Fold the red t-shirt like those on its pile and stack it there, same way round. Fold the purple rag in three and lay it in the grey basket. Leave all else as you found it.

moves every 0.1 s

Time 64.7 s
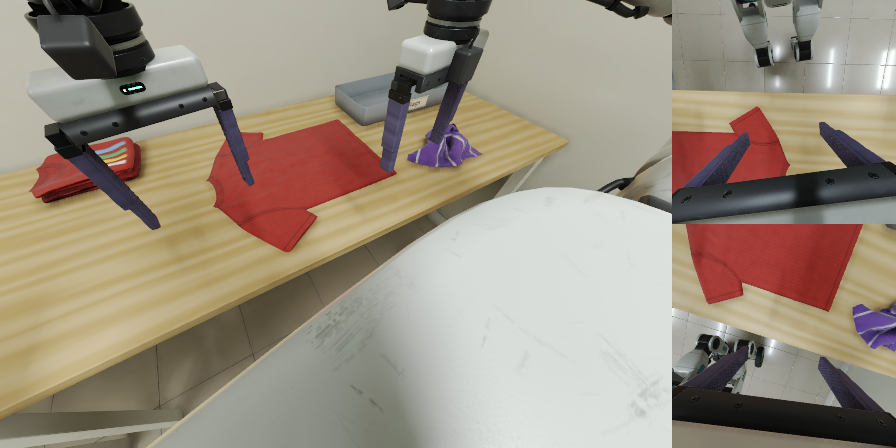C552 R535565341500600500579500562128e604512314 L450563309500600500422500438128e410512248 E462552

hold
E509498
E533495
E566489
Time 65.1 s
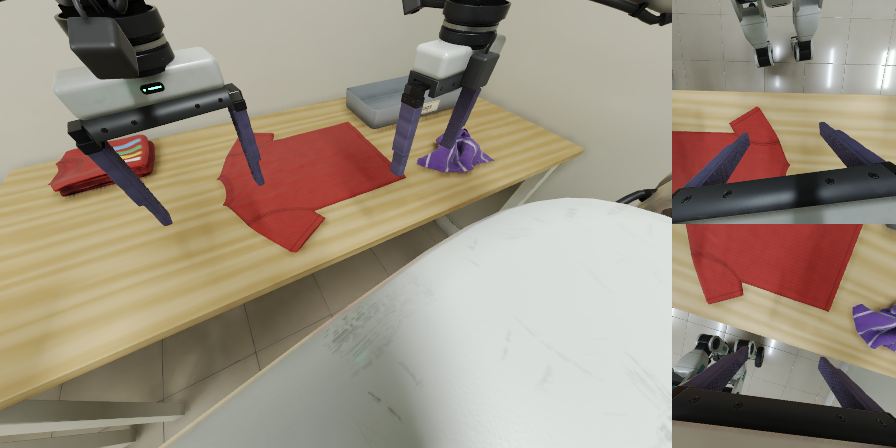C551 R543565338500600500583500556128e610512306 L456563313500600500417500444128e412512255 E466551

E599484
E623480
E633478
E627479
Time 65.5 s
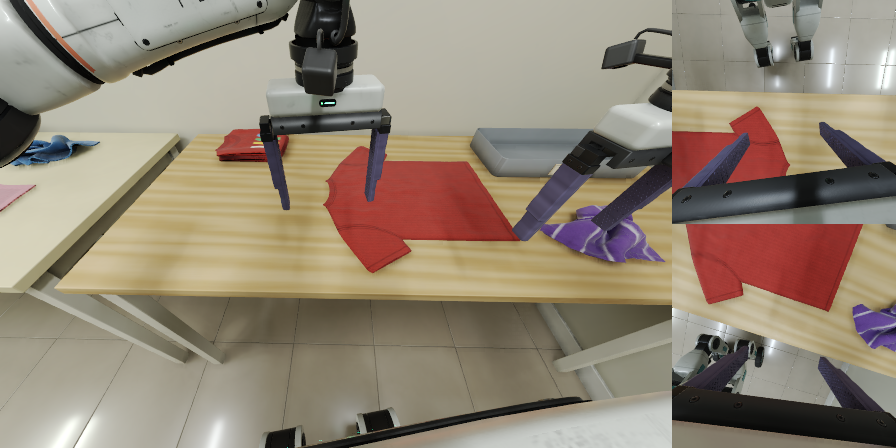C546 R591567301500600500600500507128e633514240 L503565322500600500400500493128e435514294 E496546

E607482
E573488
hold
hold
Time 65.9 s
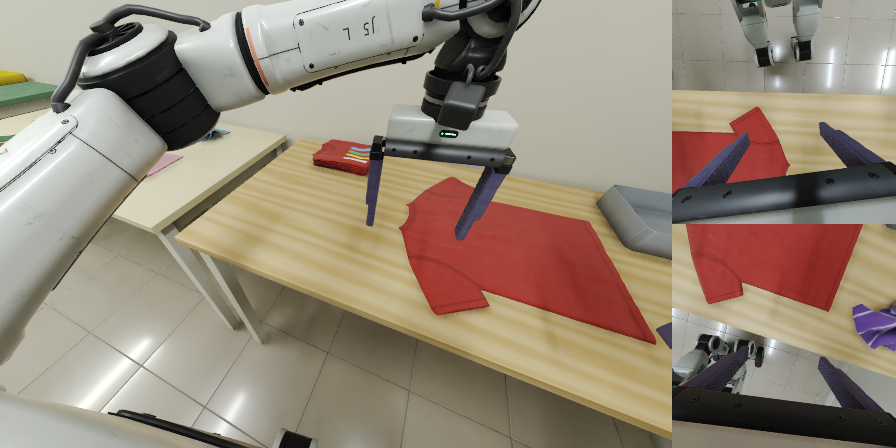C543 R609568268500600500597500476128e629515197 L531566316500600500403500524128e458515310 E514543

hold
hold
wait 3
B500500498
B500500494
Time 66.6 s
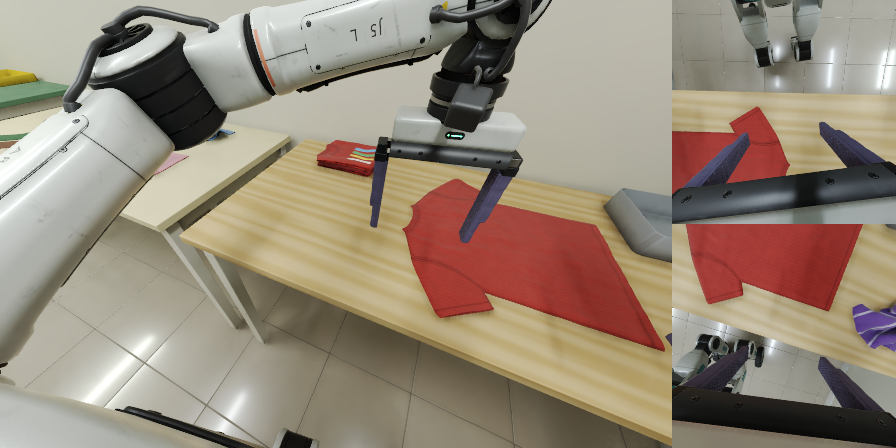C543 R609568267500600500597500475128e629515196 L532566315500600500403500525128e459515310 E514543

B500500487
B500500479
B500500472
B500500465
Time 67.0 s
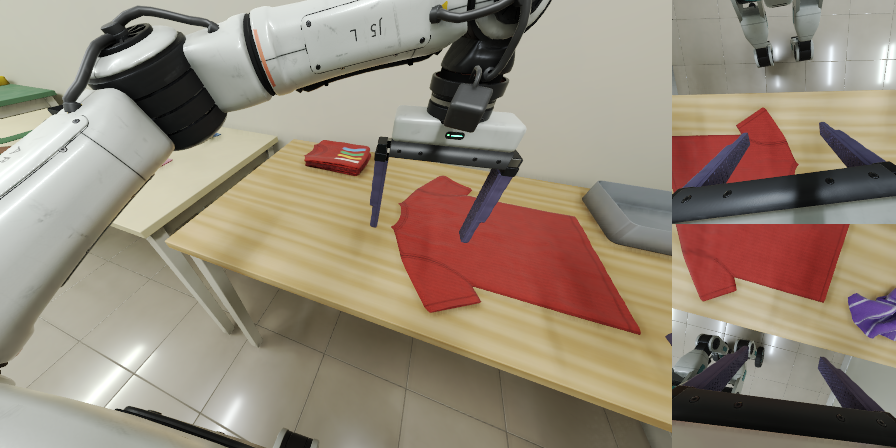C543 R609568267500600500597500475128e629515196 L532566315500600500403500525128e459515310 E514543

R500500499 L501500500 B500500459
B500500453
R501500499 B500500447
B500500442
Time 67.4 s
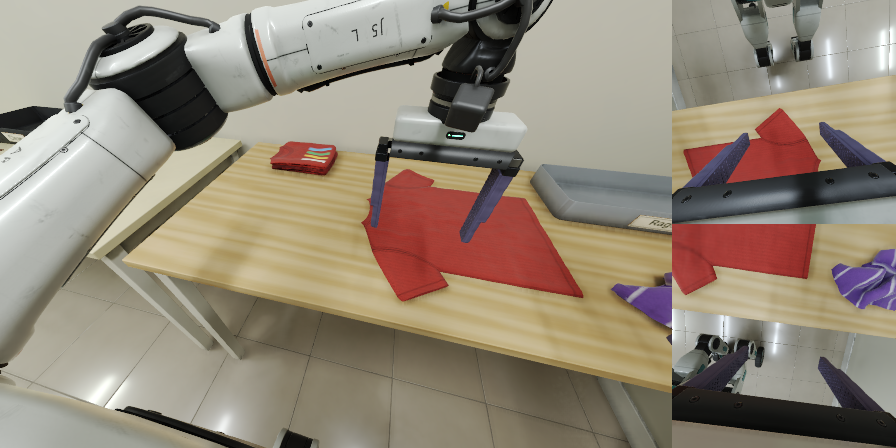C543 R609568267500600500597500475128e629516196 L532566315500600500403500525128e459515310 E514543

B500500437
L500500499 B500500432
B500500428
B500500425
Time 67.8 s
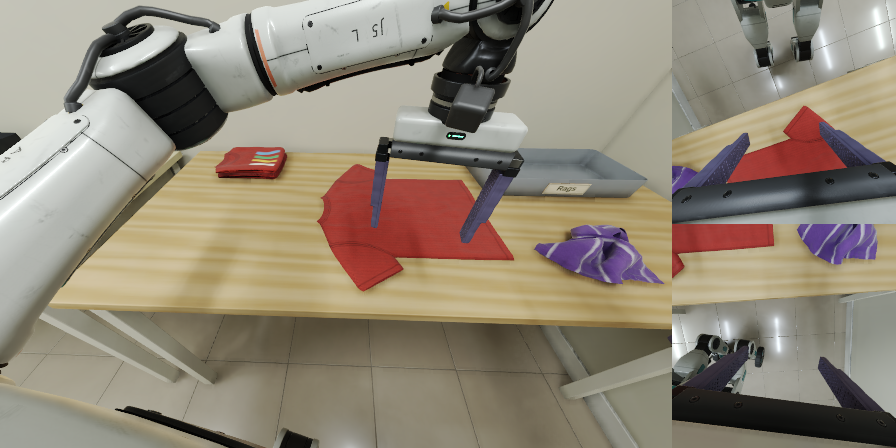C543 R609568267500600500597500475128e629516196 L532566315500600500403500525128e459515310 E514543

L501500500 B500500423
B500500421
B500500419
R500500499 B500500417
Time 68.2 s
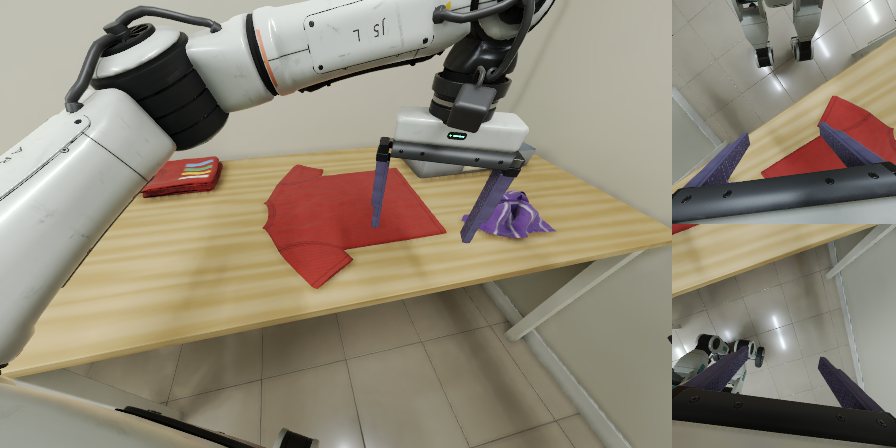C543 R609568267500600500597500475128e629516196 L533566315500600500403500525128e460515310 E514543

B500500417
B500500417
B500500418
B500500420
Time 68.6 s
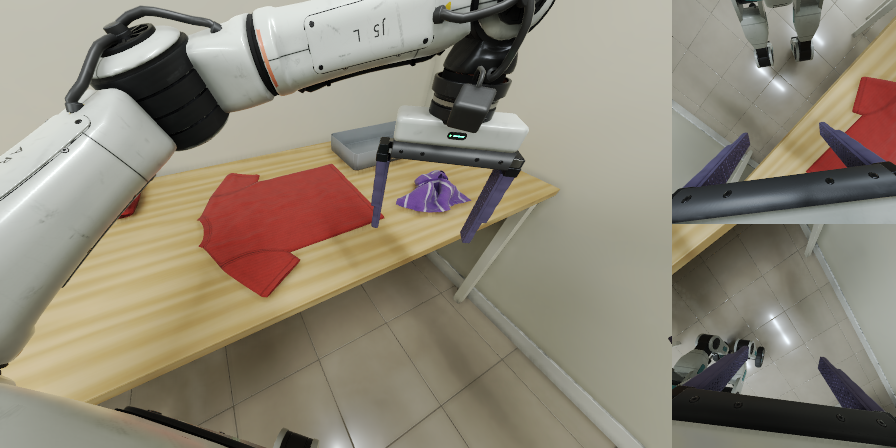C543 R609568267500600500597500475128e629516195 L533566315500600500403500525128e460515310 E514543

B500500422
B500500425
B500500428
B500500432
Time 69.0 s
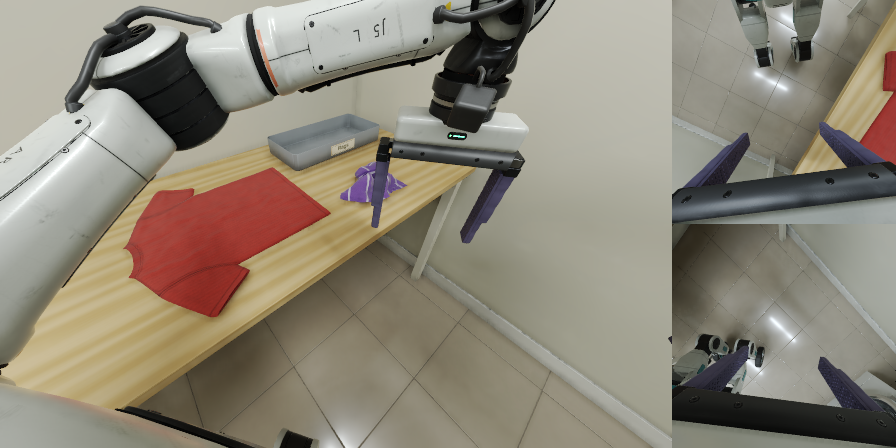C543 R609568267500600500597500475128e629516196 L533566315500600500403500525128e460515310 E514543

B500500436
B500500441
R500500501 B500500446
L499500500 B500500452
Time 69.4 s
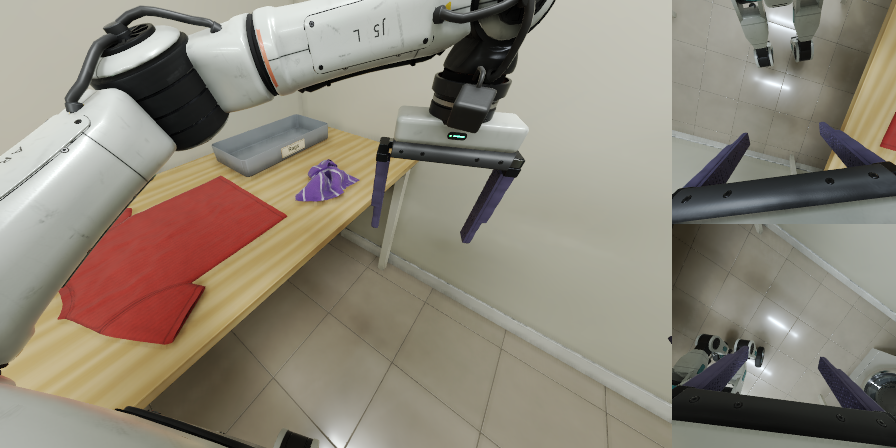C543 R609568267500600500597500475128e629516196 L533566315500600500403500525128e460515310 E514543

B500500458
B500500465
B500500472
B500500478
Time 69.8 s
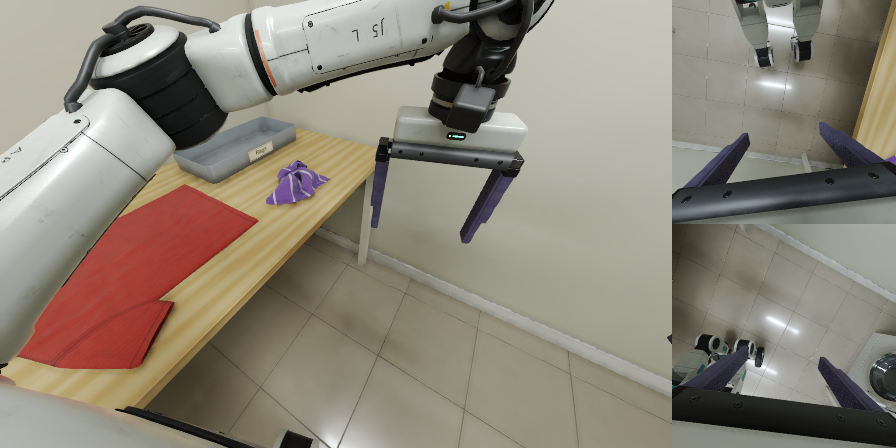C543 R609568267500600500597500475128e629516196 L532566315500600500403500525128e459515310 E514543

R499500501 L499500501 B500500485
B500500492
B503500498
B514500500
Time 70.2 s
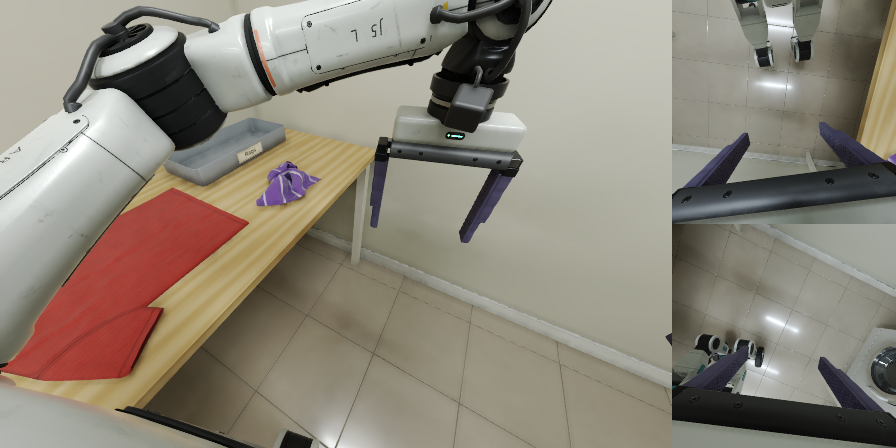C543 R609568267500600500597500475128e629515196 L532566315500600500403500525128e459515310 E514543

B528500501
B542500501
B552500501
B557500500
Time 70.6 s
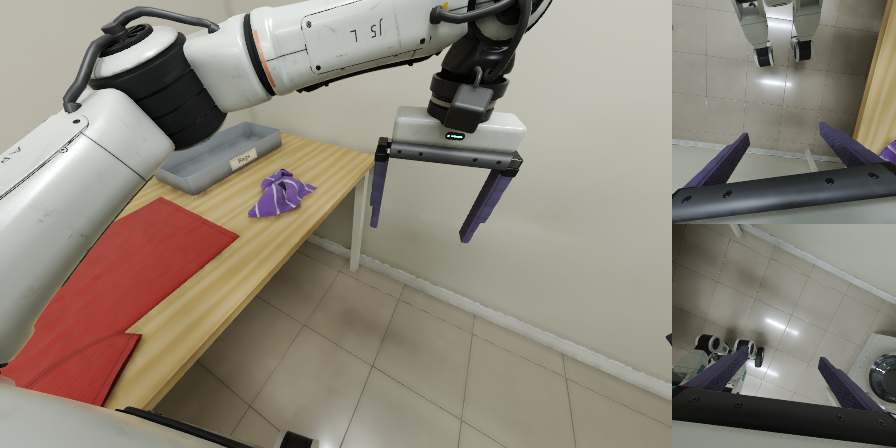C543 R609568267500600500597500475128e629515196 L532566315500600500403500525128e459515310 E514543

B558500500
B555500500
B548500501
B537500501
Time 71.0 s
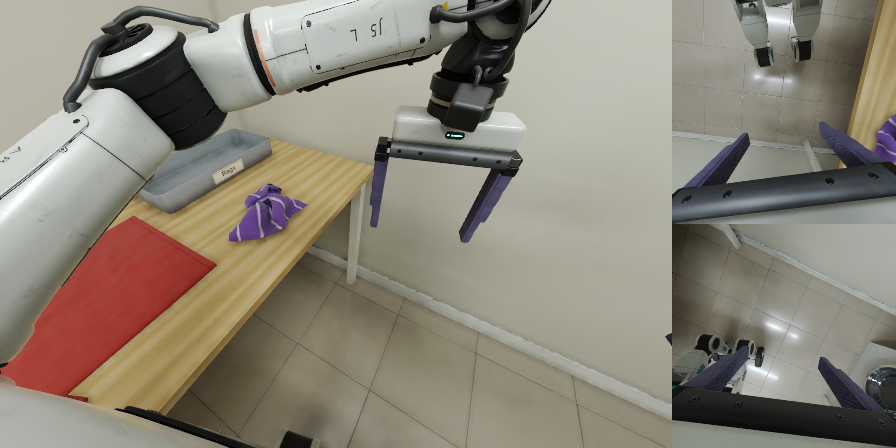C543 R609568267500600500597500475128e629515196 L532566315500600500403500525128e459515310 E514543

B524500500
hold
B500500504
B498500511
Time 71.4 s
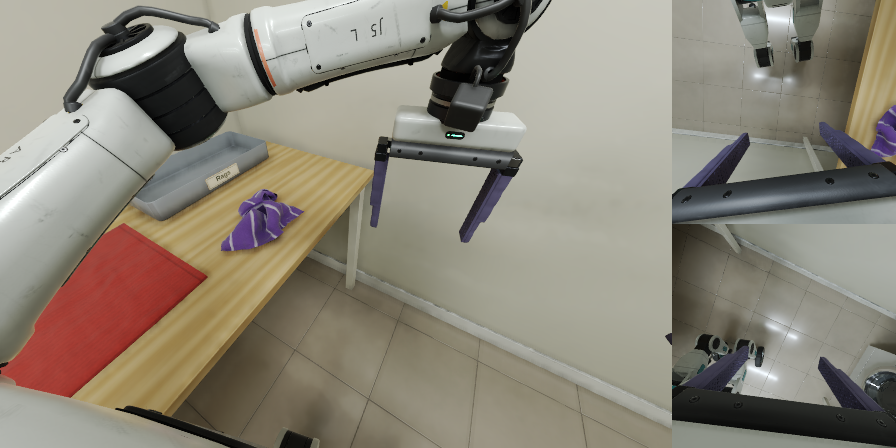C543 R609568267500600500597500475128e629515196 L532566315500600500403500525128e459515310 E514543

B500500518
B500500526
R500500501 L499500501 B500500533
B501500540
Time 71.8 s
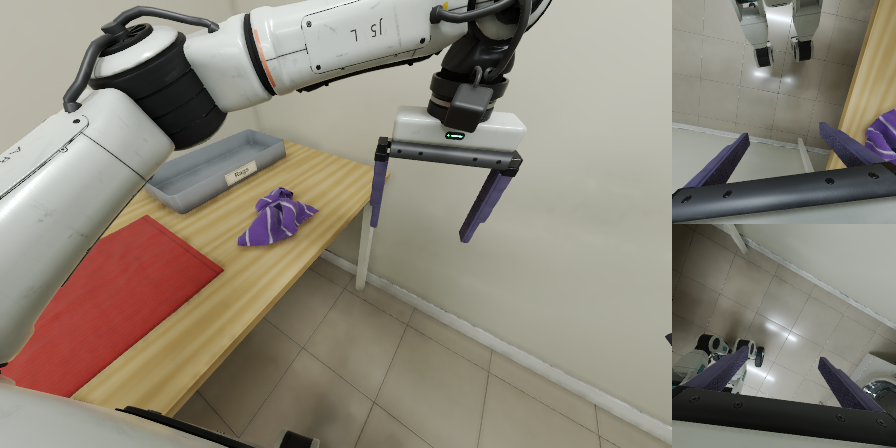C543 R609568267500600500597500475128e629515196 L532566315500600500403500525128e459515310 E514543

R499500501 B501500546
B500500552
B500500558
B500500563
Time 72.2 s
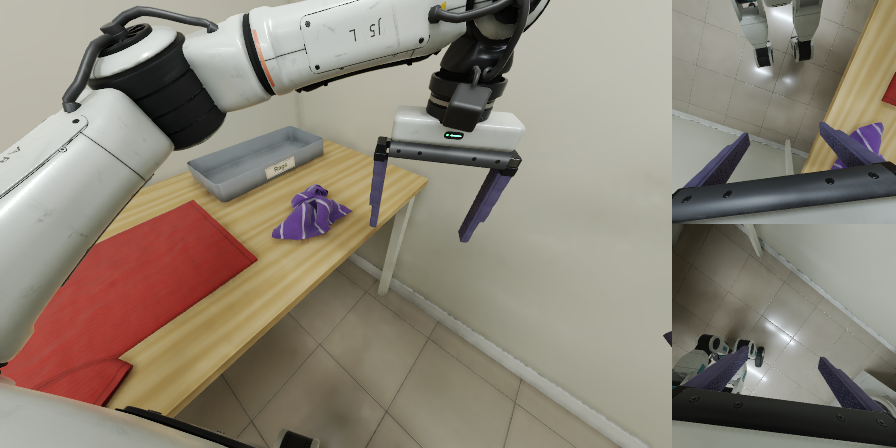C543 R609568267500600500597500475128e629514196 L532566315500600500403500525128e459515310 E514543

R500500501 L499500500 B500500567
L499500500 B500500571
B500500575
B500500578
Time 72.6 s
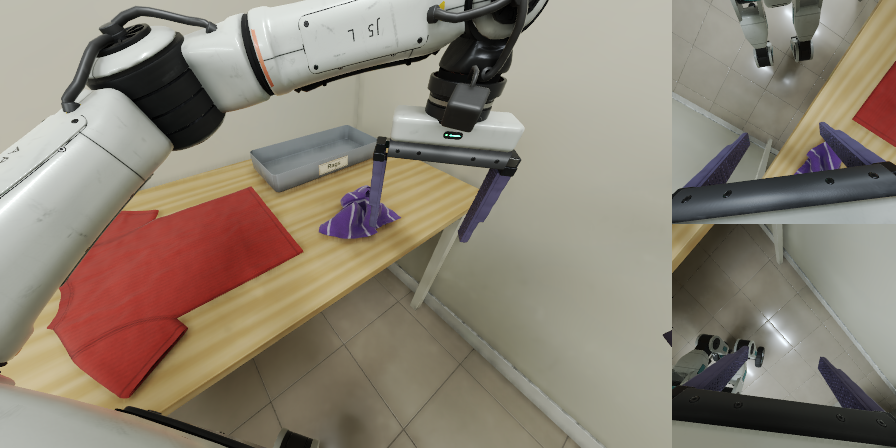C543 R609568268500600500597500475128e629514196 L532566315500600500403500525128e459515310 E514543

B500500580
B500500581
B500500582
B500500582
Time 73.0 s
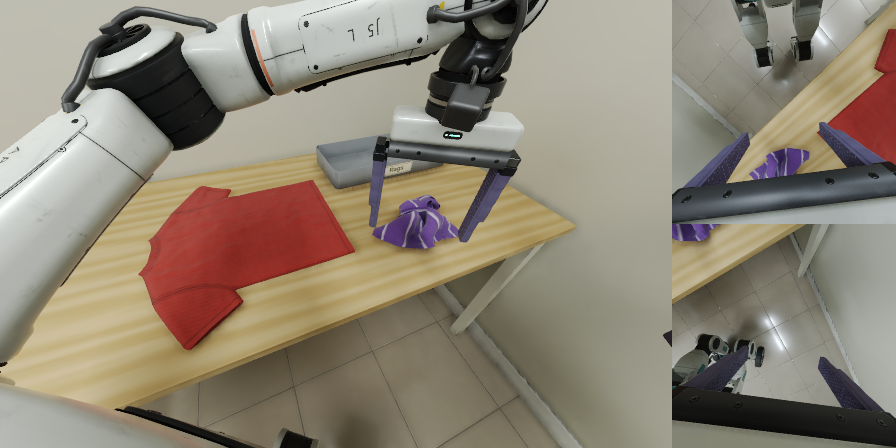C543 R609568267500600500597500475128e629514196 L532566315500600500403500525128e459515310 E514543

B500500582
B500500580
B500500578
B500500575
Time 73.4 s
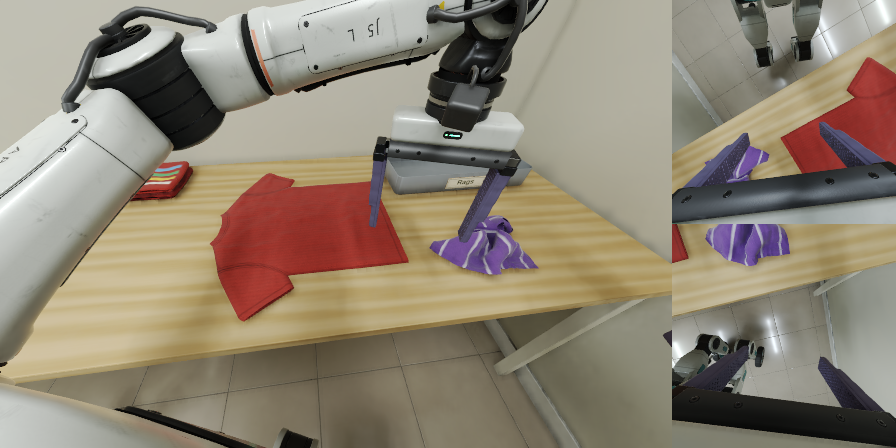C543 R609568267500600500597500475128e629514196 L532566315500600500403500525128e459515310 E514543

B500500572
B500500568
B500500563
B500500558
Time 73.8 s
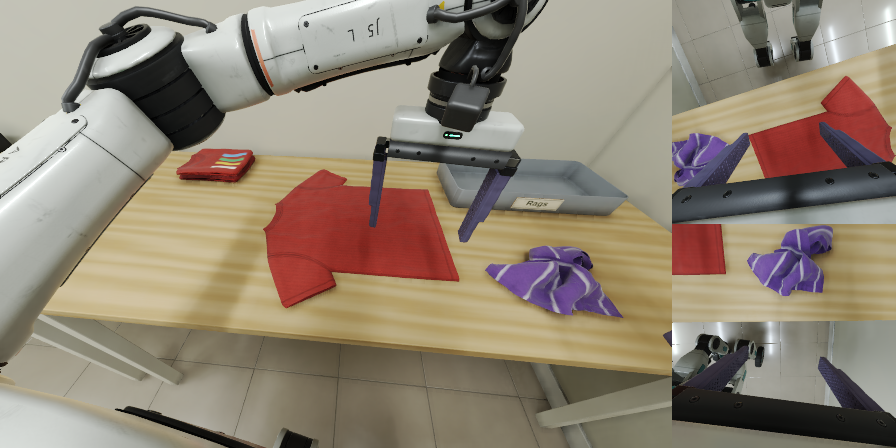C543 R609568267500600500597500475128e629514196 L532566315500600500403500525128e459515310 E514543

B500500552
B500500546
B500500540
R500500499 L501500500 B500500533
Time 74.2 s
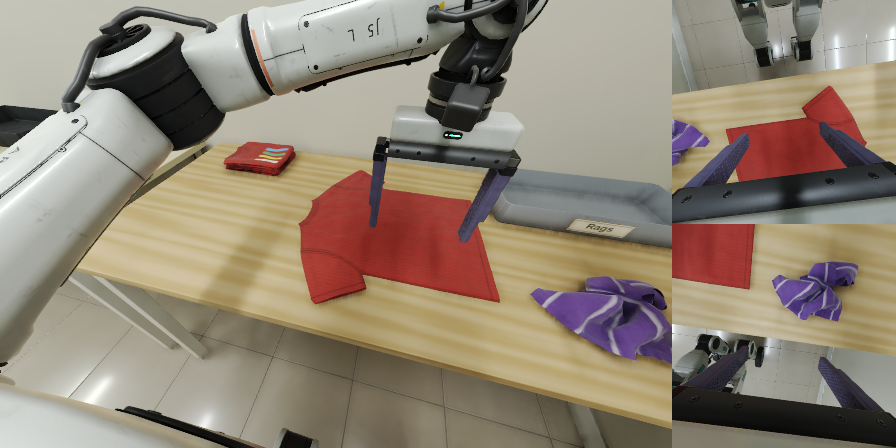C543 R609568267500600500597500475128e629514196 L532566315500600500403500525128e459515310 E514543

B500500526
B500500519
R501500500 B500500511
R501500499 L501500499
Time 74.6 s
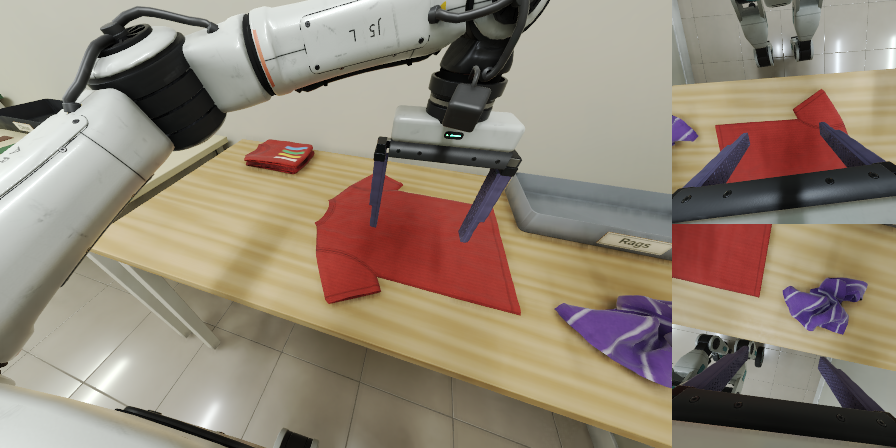C543 R609568267500600500597500475128e629515196 L532566315500600500403500525128e459515310 E514543

hold
R500500500
hold
hold
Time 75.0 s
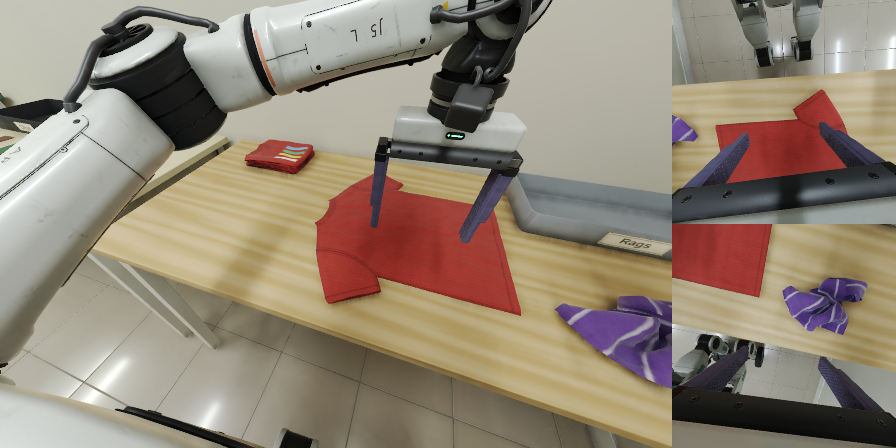C543 R609568267500600500597500475128e629515196 L532566315500600500403500525128e459515310 E514543

hold
E499500
E489505
E478511
E475512
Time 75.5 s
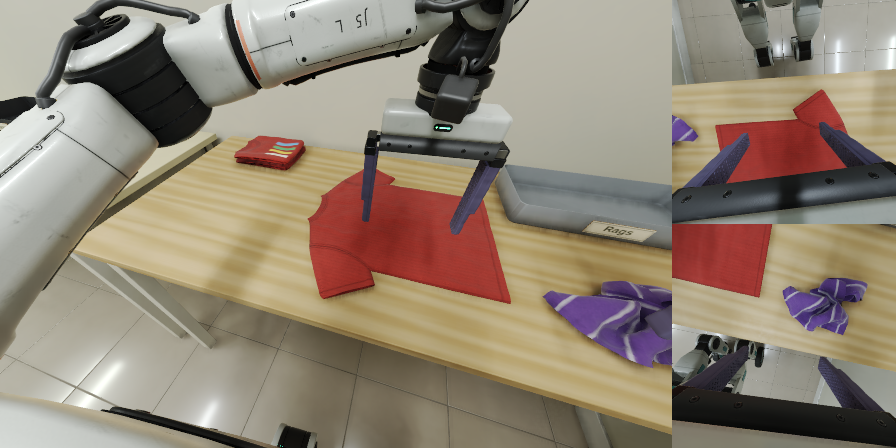C544 R608567271500600500598500479128e630515201 L529566317500600500402500521128e456515309 E512544

hold
hold
hold
hold
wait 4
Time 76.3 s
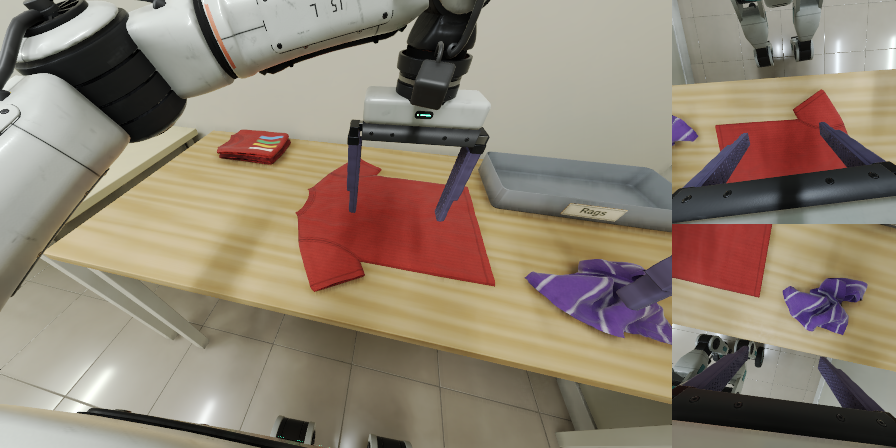C546 R605567278500600500599500485128e632514209 L524565319500600500401500515128e451514306 E509546

R500500500500501500500
R501501500500503501500
R502502500501505502500
R503503500501507503500e502507495
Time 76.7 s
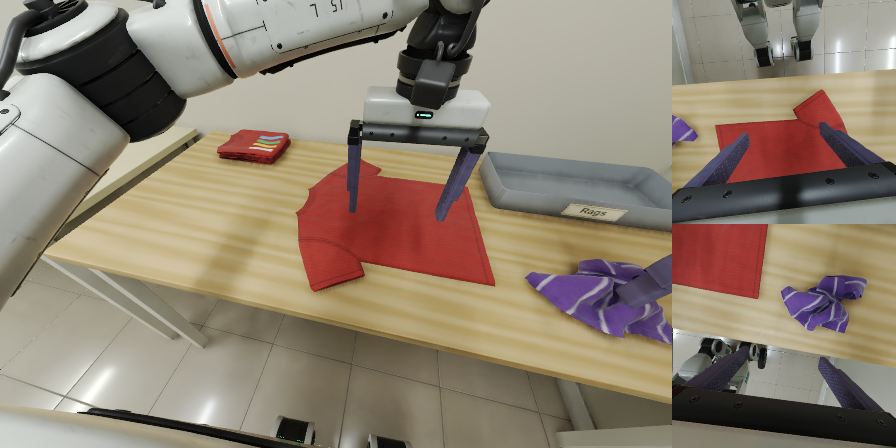C546 R605567278498600501598502479128e632516209 L524565319500600500401500515128e451514306 E509546

R504504499501509503500
R503505500501510504500e501507494
R503507501500512505500e502510494
R503507501500514506500e502512496
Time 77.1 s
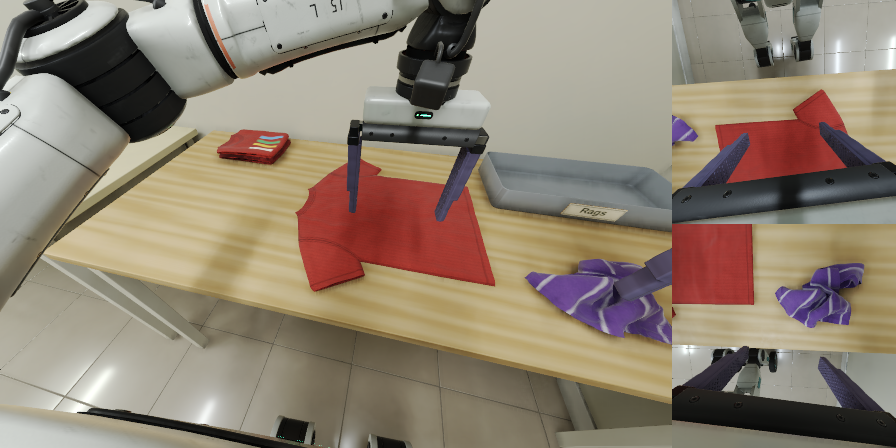C546 R607570278491600503592509463128e633520206 L524565319500600500401500515128e451514306 E509546

R502509502500515507500e503516495
R500510504500515507500e503517497
R498511505500516508500e503520498
R496512507499516508500e503521500
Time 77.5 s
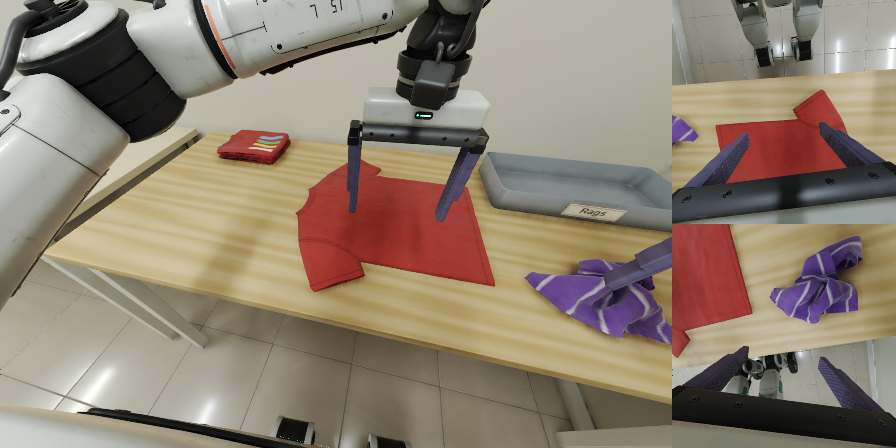C546 R607574280482598506581518444128e634528205 L524565319500600500401500515128e451514306 E509546

R493512509498516509500e503520505
R491514510497516509500e502520508
R488513513497515509500e502522510
R485512514496514509500e501520515 Le501499500
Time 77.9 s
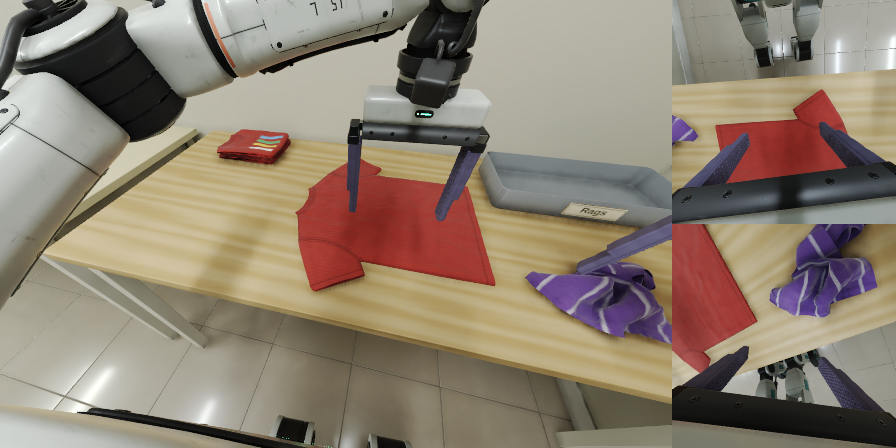C546 R602580285468594508559526424128e635537208 L524565319500600500401500515128e451514306 E509546

R483511516495514508500e501517518
R480510519494513507500e501513522
R478510519493512506500e499512525
R478507519493511504500e499509524
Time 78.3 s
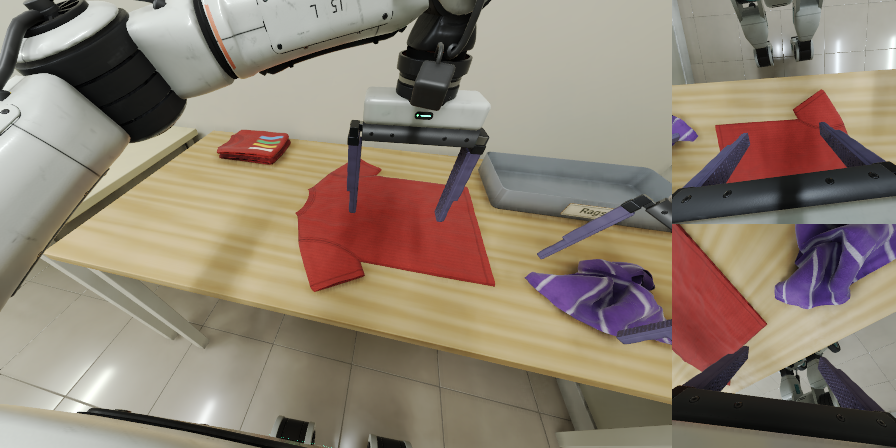C546 R593585293460592505541523412128e635544218 L524565319500600500401500515128e451514306 E509546

R477506518493510503500e498503525
R478503519493510501500e497499527
R479502518493510499500e496497527
R480502517493509497500e495495527
